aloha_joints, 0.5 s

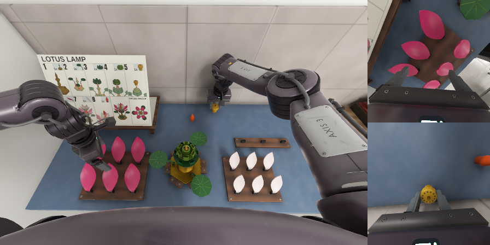R joints 86 7 -122 35 -62 20 126, 669 -173 23, 10 0 -99, 1 100 0, 39. L joints 124 74 -133 131 -76 0 83, 344 298 119, 0 0 -100, -87 -49 0, 104. Torso joints 718. Base. Head 0 54. Camera 129 2 627, 58 0 -81, 0 -100 0
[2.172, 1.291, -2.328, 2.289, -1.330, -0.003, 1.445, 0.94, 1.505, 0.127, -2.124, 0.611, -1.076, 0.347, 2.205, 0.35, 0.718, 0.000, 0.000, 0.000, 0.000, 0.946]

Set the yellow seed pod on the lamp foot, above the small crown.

[2.173, 1.292, -2.328, 2.291, -1.331, -0.003, 1.446, 0.94, 1.705, 0.268, -2.144, 0.956, -1.116, 0.341, 2.153, 0.27, 0.718, 0.000, 0.000, 0.000, 0.002, 0.946]
